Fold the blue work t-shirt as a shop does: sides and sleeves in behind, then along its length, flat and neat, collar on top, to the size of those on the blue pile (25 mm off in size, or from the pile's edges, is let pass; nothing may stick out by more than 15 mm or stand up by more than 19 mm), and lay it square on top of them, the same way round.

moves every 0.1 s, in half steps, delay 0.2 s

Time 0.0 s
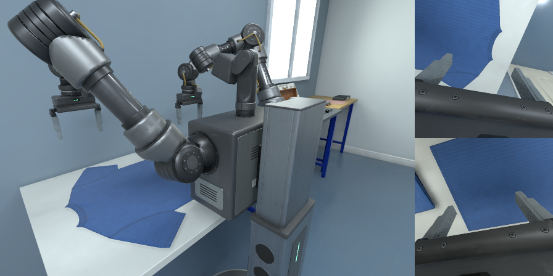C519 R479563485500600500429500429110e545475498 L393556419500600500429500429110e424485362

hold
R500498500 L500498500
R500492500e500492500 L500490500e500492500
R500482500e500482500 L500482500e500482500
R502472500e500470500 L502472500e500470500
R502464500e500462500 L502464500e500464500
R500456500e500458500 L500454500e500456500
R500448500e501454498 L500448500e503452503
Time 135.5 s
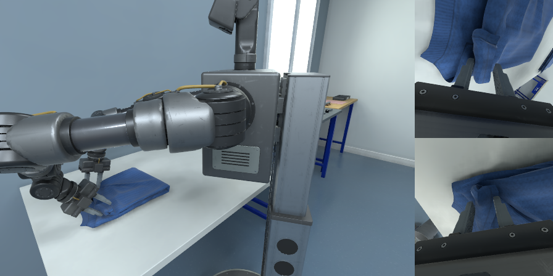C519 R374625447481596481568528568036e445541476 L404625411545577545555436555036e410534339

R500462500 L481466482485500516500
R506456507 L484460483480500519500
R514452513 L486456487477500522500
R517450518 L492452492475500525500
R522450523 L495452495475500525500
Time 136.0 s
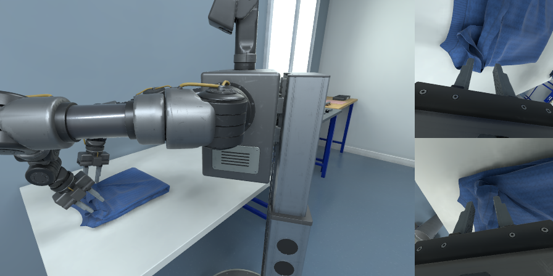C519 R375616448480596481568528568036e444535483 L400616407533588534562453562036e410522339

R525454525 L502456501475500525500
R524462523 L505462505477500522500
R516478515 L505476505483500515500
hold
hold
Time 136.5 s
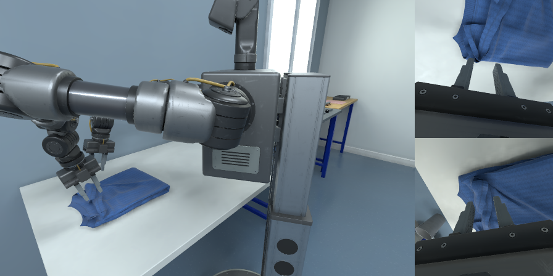C519 R380606454480596481568528568036e446530496 L400606407515598515569479569036e411508345

hold
L500500500
R502500501
L503498503
hold
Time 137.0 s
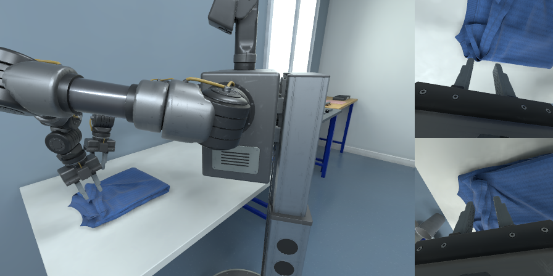C519 R380606453480596481568527568036e446530496 L400606407515598514569479569036e411508346

hold
hold
R507500502 L500500502500496500500
R514500505500500500497 L503500503500492500503
R523500509e507494529 L503500505498486500500e501498504
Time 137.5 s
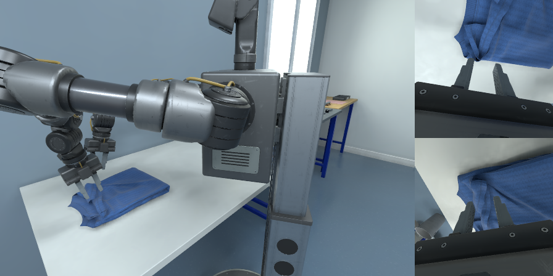C519 R381606453481596481568527568036e446530497 L400606407515598515568479570036e411508346

R530500513 L504500507496480501504
R539500515500500500496 L506500509496472501500
R546502517501500498493 L509500510496468501500
R549504517 L507500513496466499500
R549504517500500498496 L505500511496466499505
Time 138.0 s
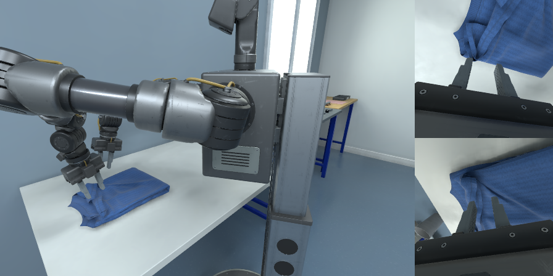C519 R389606457481596481568527568026e449530507 L402606409512598515553481582041e411509346

R548506517 L507502511494466500500
R545506516501500498497 L507500513494466501503
R545506516 L509500512494466501500
R545506514501500498496 L506500509496466499500
R545508514 L506502509496466499500
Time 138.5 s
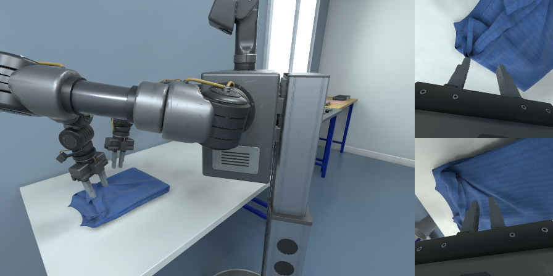C519 R401608461482597482568526568019e453532517 L403606412507599513526486595049e411510349

R543510514500500500497 L507502511494466500505e500498516
R541512515500500500500e515500527 L507500513494468501500
R541512515e512484524 L507500513496466501503
R542510512501500498500 L507500511496466501500
R544514510501500498496 L508502508496466499500
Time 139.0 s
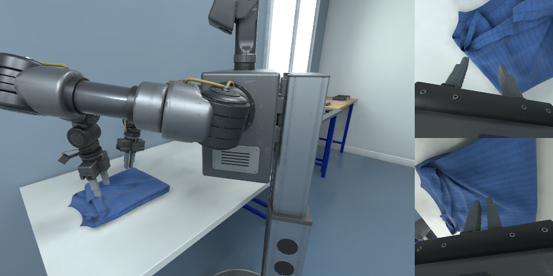C519 R411610465482597483568525568012e458532525 L405607415504599510496490599057e410510353

R544516510 L506500509494466500500
R545524514 L507502511494466500505
R543530514 L507500513494466500500
R540534511500500500495 L509500510496466501503
R529534509 L508500508496466501500
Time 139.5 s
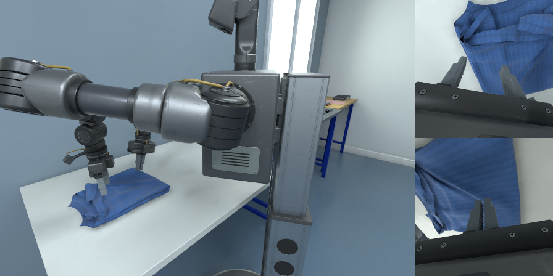C519 R421615467483597483569524569006e461533530 L406607417502600507470494595062e410512357

R520538507 L508502508496466499500
R512540505 L507500511494466500500
R508544506 L507500511494468500504
R503540505 L506502509496472501500
R503536503 L506502507496476501500
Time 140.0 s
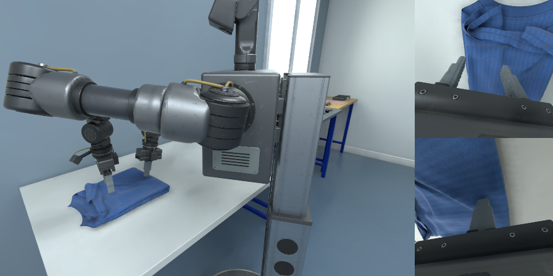C519 R427625469483597483569524569000e465542534 L408607420500600502441498580069e411514363

R502526500 L505500505498482500500
R501518498 L503498503498488499500
R500508500
L500500500500498500500
hold
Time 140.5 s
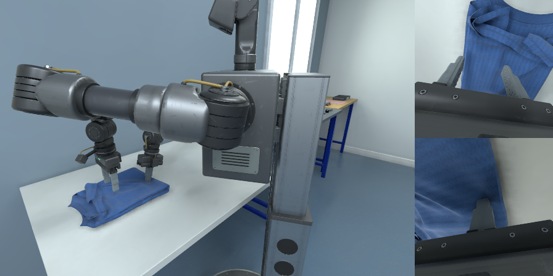C519 R428632470483597483569524569000e466546533 L409607421500600500430500571069e411514365

hold
hold
hold
L498500507500500500503
L493500514500500500505e504492517
L487502524e505496528
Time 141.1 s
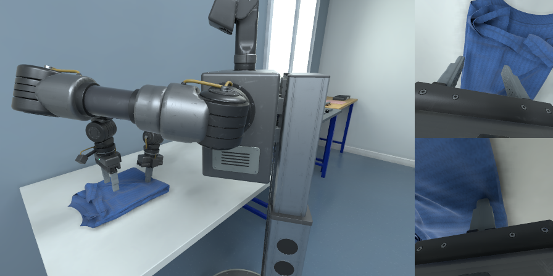C519 R428632470483597483569524569000e466546533 L409607421500600500429500571072e411515365

L481502532500500500505
R500502500 L475506539
L472508544500500500505
L470510547
L472514544500500502505
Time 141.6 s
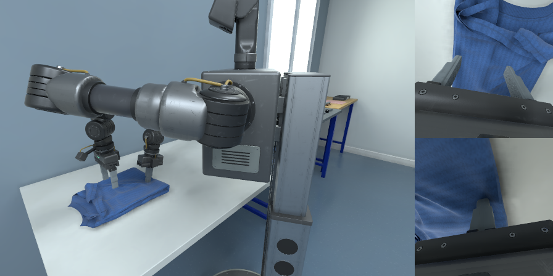C519 R428632470483597483569524569000e466546533 L404608430501600500429500571084e413515374

L472516544
L473516542500500502504
L471520542
L472526544500500500503
L473532542
